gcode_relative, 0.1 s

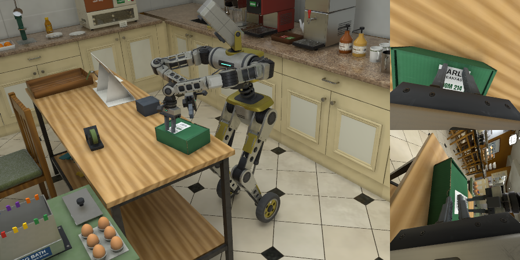R 400 5 907, 63 68 -37, 33 20 92, 13. L 561 23 894, 14 1 -99, 5 -100 0, 35. Base. Camera 1568 1429 1781, -57 -68 -46, -74 67 -8

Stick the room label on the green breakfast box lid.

T1 G91 G1 X0.6 Y0.5 Z-16.4
